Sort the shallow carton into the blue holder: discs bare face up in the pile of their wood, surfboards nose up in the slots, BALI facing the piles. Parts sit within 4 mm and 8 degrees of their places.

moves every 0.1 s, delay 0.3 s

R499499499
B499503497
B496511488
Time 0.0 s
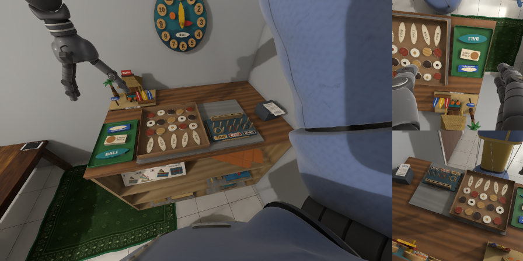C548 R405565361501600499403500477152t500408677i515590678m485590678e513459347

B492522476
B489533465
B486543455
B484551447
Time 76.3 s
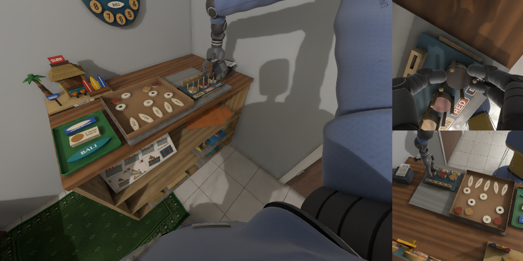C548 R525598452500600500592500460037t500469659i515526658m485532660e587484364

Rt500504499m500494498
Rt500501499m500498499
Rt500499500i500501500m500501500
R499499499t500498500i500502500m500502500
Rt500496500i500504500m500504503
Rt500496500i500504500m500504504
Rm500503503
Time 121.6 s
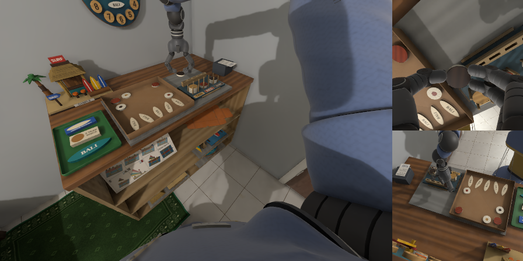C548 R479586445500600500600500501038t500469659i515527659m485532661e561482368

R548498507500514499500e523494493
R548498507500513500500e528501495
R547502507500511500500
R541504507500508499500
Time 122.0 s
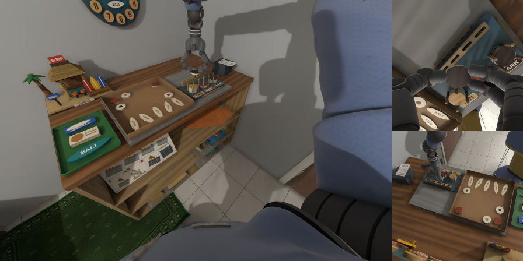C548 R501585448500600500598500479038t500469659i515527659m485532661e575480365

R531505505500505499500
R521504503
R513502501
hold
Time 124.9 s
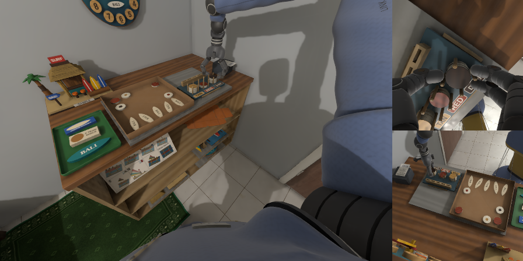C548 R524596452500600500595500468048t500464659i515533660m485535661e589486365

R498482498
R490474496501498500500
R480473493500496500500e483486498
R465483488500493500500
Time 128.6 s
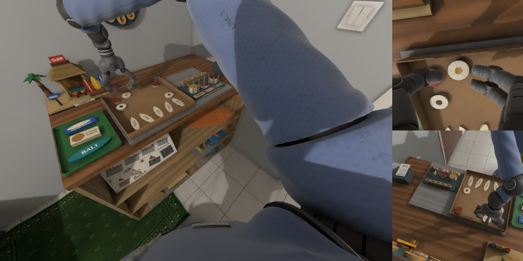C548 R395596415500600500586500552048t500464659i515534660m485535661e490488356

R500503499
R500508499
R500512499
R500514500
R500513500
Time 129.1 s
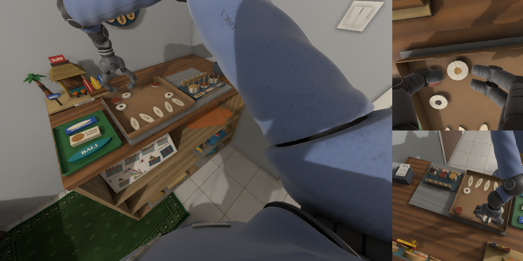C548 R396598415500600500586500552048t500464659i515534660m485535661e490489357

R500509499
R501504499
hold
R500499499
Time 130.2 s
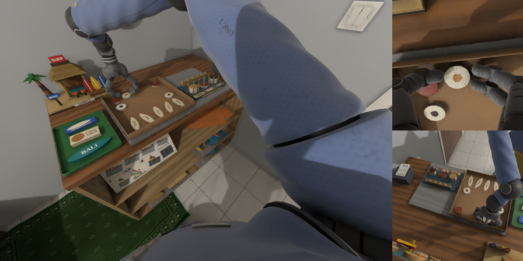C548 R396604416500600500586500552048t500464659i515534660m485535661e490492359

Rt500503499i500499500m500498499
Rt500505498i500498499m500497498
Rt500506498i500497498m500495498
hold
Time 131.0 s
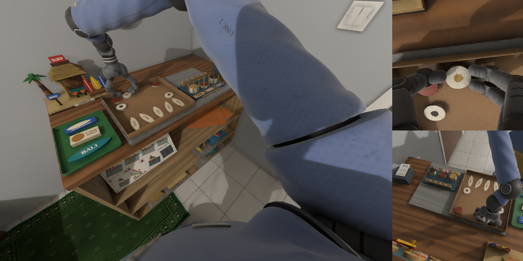C548 R396604416500600500586500552038t500469658i515527658m485532660e490492358

R513479508520497513500e563474513
R514485509524496516500e569482516
R514493509524496517500e564490514
R513495509524496518500e558495512
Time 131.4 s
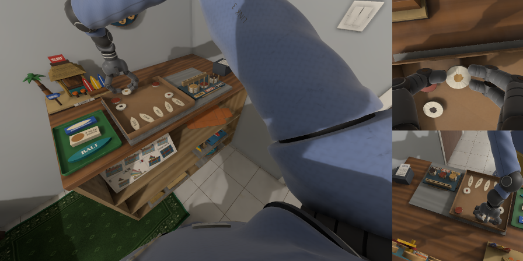C548 R398597418492599514584499554038t500469659i515527659m485532661e507481360

R513496509524496518500
R514496510523496518500
R515497510523496519500
R515498510524496519500
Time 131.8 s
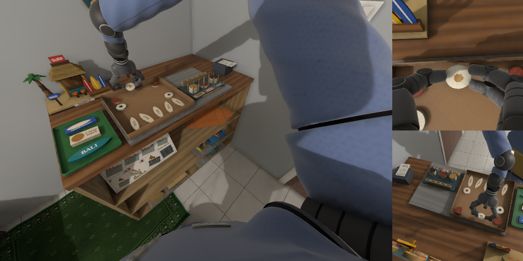C548 R403593423468583546581499558038t500469659i515527659m485532661e531477365

R514500510522496518500
R512501509519496516500
R510502509517497515500e535547521
R505507510513498511500e529555522
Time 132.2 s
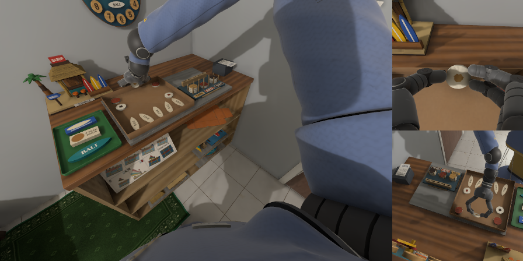C548 R408592428446552567578500563038t500469659i515527659m485532661e549485371

R500514512509499507500e513546517
R496514509505499504500
R496512504
R497506500
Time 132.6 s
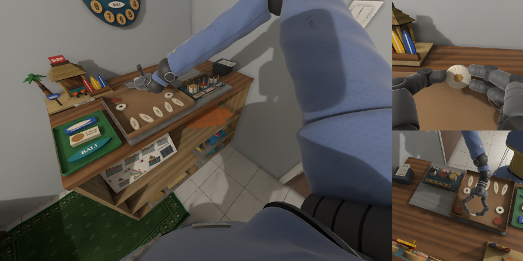C548 R411593433437527573576500565038t500469659i515527659m485532661e559503378

hold
R500499500501500501500
hold
R499499499
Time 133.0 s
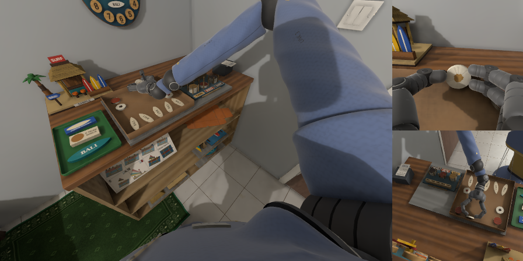C548 R410597435436523573575500566038t500469659i515527659m485532661e558506379

hold
hold
hold
R498499499
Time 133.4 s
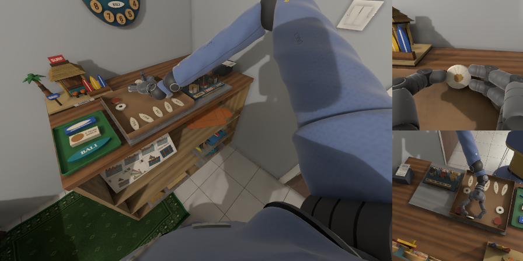C548 R410597435436522574575500566038t500469659i515527659m485532661e558506379

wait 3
Rt500503499m500495498
Rt500501500i500499500m500499500
Rt500499500i500501500m500501500
Rt500497500i500503500m500503500
Rt500496500i500505500m500505503
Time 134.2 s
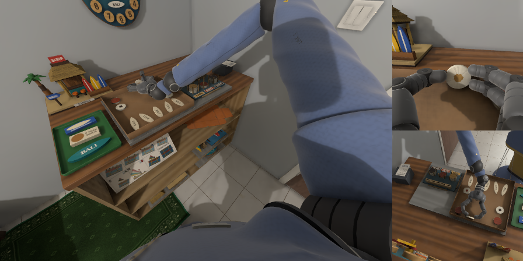C548 R410597435436522574575500566038t500469659i515527659m485532661e557506379

Rt500496500i500506501m500502501
Rt500497500m500500499
Ri500503501
hold
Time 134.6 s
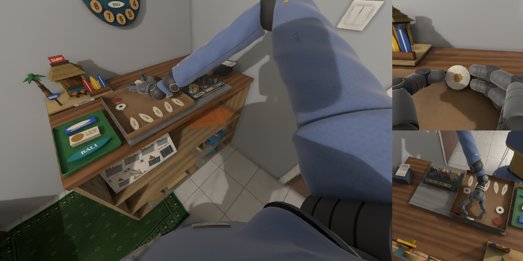C548 R410597435436522574575500566045t500466659i515531659m485536662e557506379

hold
R498491500
R497484503
R491481509
R485484514
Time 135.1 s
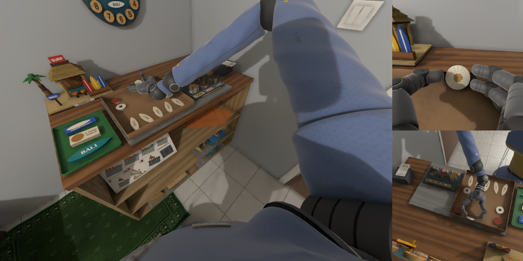C548 R410597435436522574575500566048t500464659i515534660m485535660e558506379

R478490516
R474497513
R475500500
R480500485
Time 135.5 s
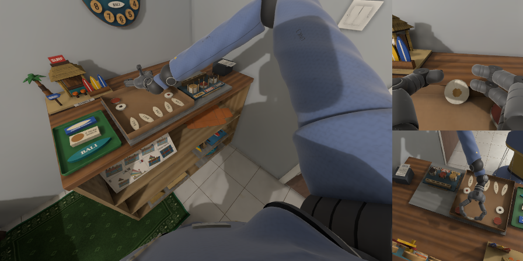C548 R405590440436522574575500566048t500464659i515534660m485535660e554505379

R494500480499500499500
R506499482497500497500e505495499
R510498485493500493500e510490497
R509499487489500490500e508488496
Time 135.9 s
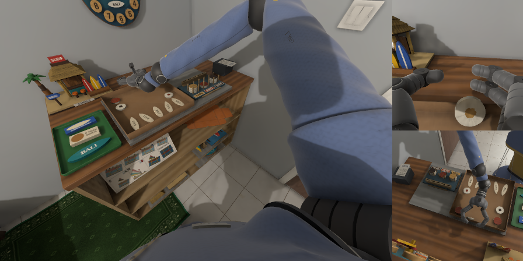C548 R396591439436522573575500566048t500464659i515534660m485535660e549506379

R509499489486500488500e504484494
R508499490485500487500
R507499493485500487500
R506499497485500486500
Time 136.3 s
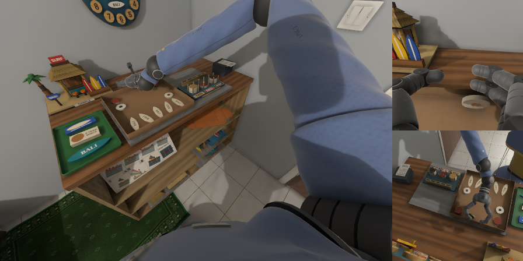C548 R400592433439538570575500566048t500464659i515534660m485535660e552500377

R505499500485500486500
R505499501485501486500
R505500501486501486500
R504499501486500487500
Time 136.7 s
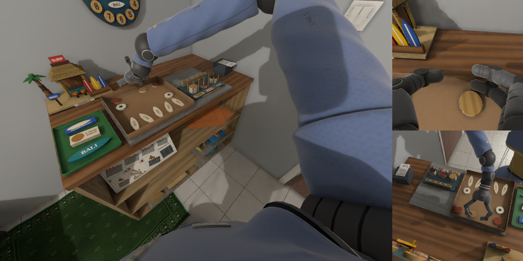C548 R404592431448562558575500566048t500464659i515534660m485535660e548493374

R505500501485500487500
R505500501485500486500
R504500500486500486500
R505501500486500487500
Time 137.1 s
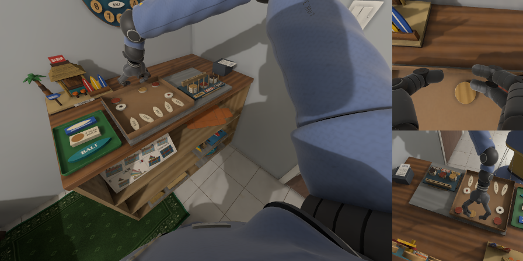C548 R407594431462582543575501566048t500464659i515534660m485535660e540489372

R505501501486500487500
R505501501486500486500
R505501500486500486500
R504501499488500488500
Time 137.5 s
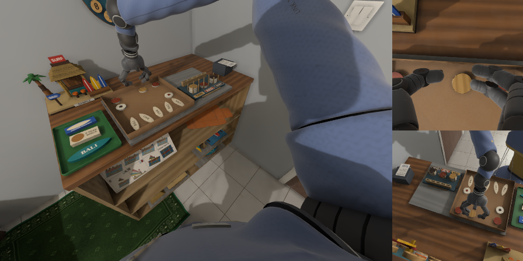C548 R410595431479595523575501566048t500464659i515534660m485535660e525487369

R503500499491500491500
R502500499494500494500
hold
R501499499500500498500
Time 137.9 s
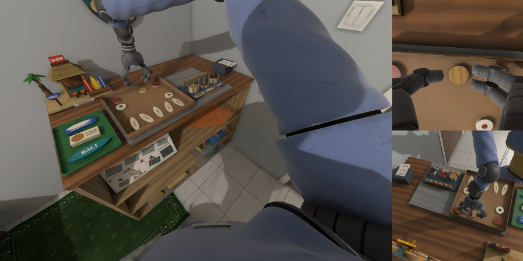C548 R413595431496600504575501566048t500464659i515534660m485535660e507489365

hold
R499499499
R499501499
R500504498
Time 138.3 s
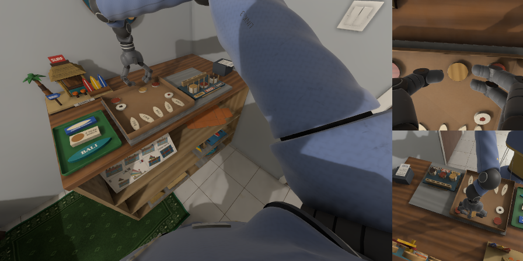C548 R414595431500600500575500566048t500464659i515534660m485535660e503490363

R502508497
R502513497
R501516498
R500514499
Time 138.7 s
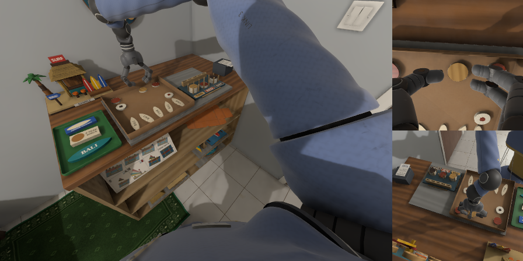C548 R414596431500600500575500566048t500464659i515534660m485535660e503490364

R500510499
R500505499
hold
hold
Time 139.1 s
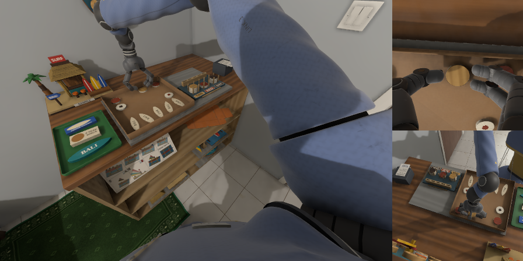C548 R415603430500600500575500566048t500464659i515534660m485535660e504494366

Rt500504500i500496500m500496500
Rt500505500m500495500
Rt500504500i500495500
Ri500499500m500499500
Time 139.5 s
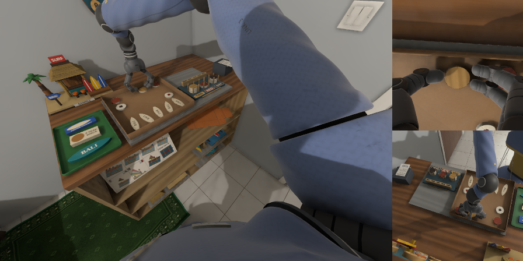C548 R415604431500600500575500566046t500465659i515534660m485534660e504494366

Rt500503499i500499499m500498499
Rt500505498i500498498m500497498
R500498498t500506497i500496498m500495498
R500492498t500506498i500497499
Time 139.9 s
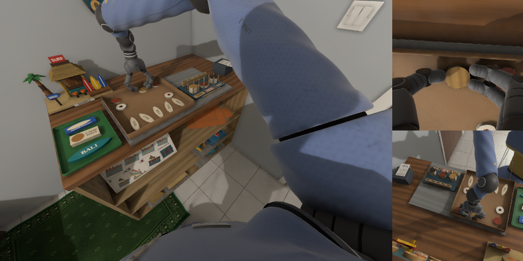C548 R415604431500600500575500566040t500468659i515530660m485531660e504494366

R500483499
R502470499500501500500m500493497
R507461498500503500500
R520462497500510500500
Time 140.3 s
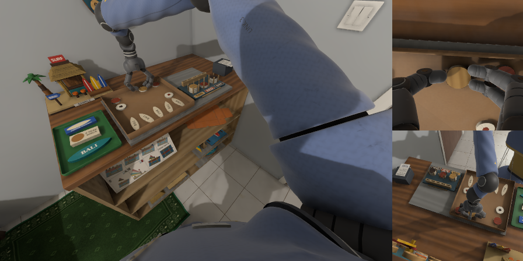C548 R415601430500600500575500566038t500469658i515527658m485532661e504492365

R534470497500516500500
R546483497499521500500e543488507
R551494497499523500500e547486505
R552499497499523500500e548490506
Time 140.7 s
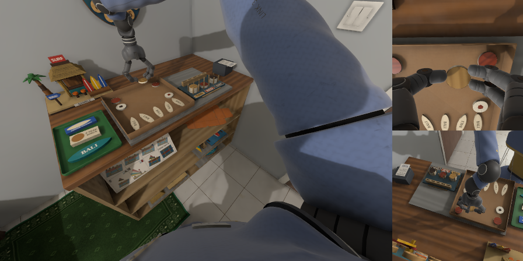C548 R423587430500600501584500555038t500469659i515527658m485532660e514484364

R552499496499524500500
R552499495499524500500
R552499495499523499500e546497501
R552498496500523499500e543491495
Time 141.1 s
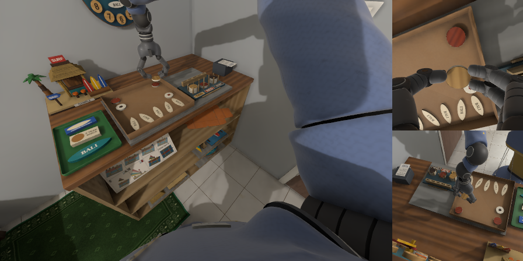C548 R446586429499600500597501522038t500469659i515527658m485532660e537479366

R551498495500523500500e544496497
R551499495499523500500e547503499
R550500495499522500500
R545503495499517499500
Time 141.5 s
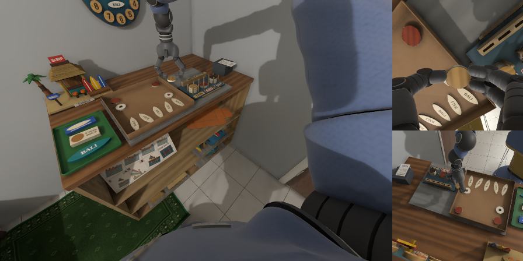C548 R468585427499600501599501487038t500469659i515527658m485532660e559476365

R539504496500511499500
R528505497500506499500t500504498m500493498
R518504497m500494498
R508502498
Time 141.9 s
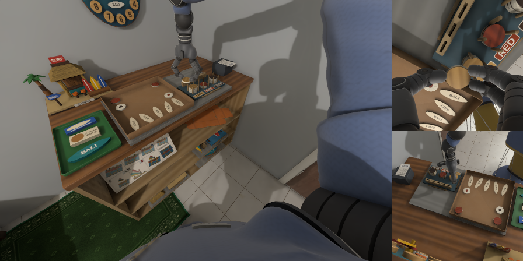C548 R488587425500600500593501462038t500469659i515527658m485532660e577478364

hold
hold
R499500499500498500500
R499502498500497500500
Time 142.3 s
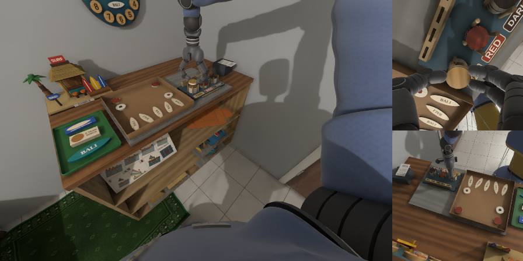C548 R493588425500600500592500461038t500469659i515527658m485532660e582479363

R499506498500497500500
R499509498
R499510499
R499509499
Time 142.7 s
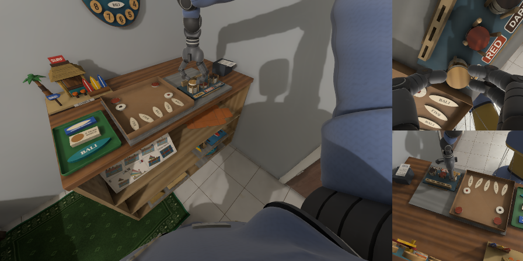C548 R493590424500600500593500464038t500469659i515527658m485532660e582480364

R499505499
hold
hold
hold
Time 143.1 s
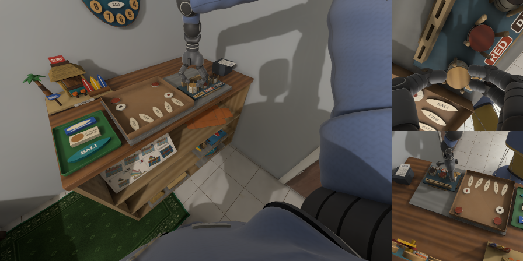C548 R493594424500600500593500464038t500469659i515527658m485532660e582482365

Rt500502499m500497499
Rt500499500i500501500m500501500
Rt500498500i500502500m500502500
Rt500497500i500504500m500504502
R500499499t500496500i500504500m500504504
Ri500504501m500503503
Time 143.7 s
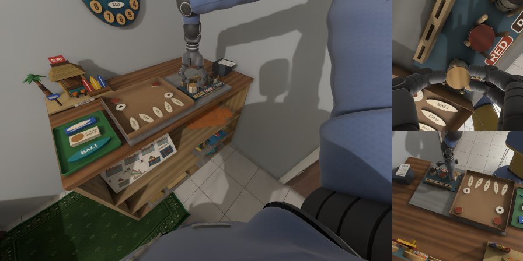C548 R493594424500600500593500464039t500468659i515527659m485533660e582482365

Ri500504501m500499498
Ri500503501m500498497
hold
hold
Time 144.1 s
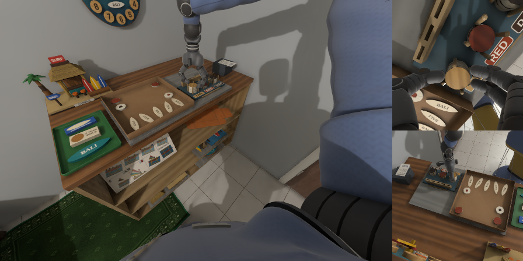C548 R493594424500600500593500464047t500465658i515533659m485536662e582482365

R499491499i500501501e497495498
R497484498
R485479492500499500500
R472481487
R460489484500498499500
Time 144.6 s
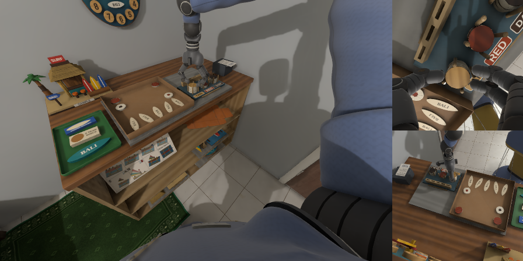C548 R492591424500600500593500464047t500465658i515534660m485535660e581480364

R453499481500498499500
R450503479500498500500
R450503479500498501500e464502505
R450503478500498501500
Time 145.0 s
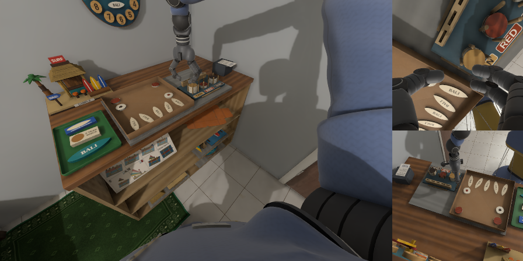C548 R480587420500600500594500466047t500465658i515534660m485535660e574477364

R450502478500498500500
R449503479500498500500
R450503480500498501500
R450503479500497501500
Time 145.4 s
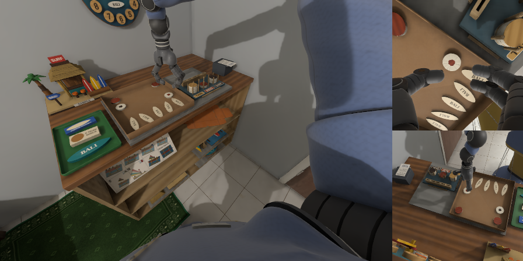C548 R455588410501600500595499469047t500465658i515534660m485535660e553477366

R451503479e458504498
R450502478500498500500
R450502479500498500500
R450503479500498501500
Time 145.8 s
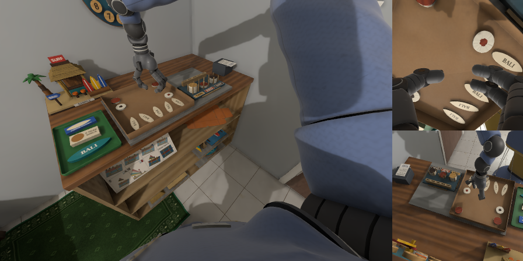C548 R434590401500600500596500472047t500465658i515534660m485535660e535479366

R452504480501498501500
R456506481
R462509483500499500500
R472509488
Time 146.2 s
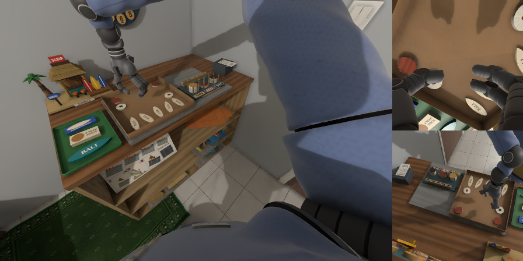C548 R413592393500600500597500475047t500465658i515534660m485535660e516481364

R482507492
R492503496
R498500498
hold
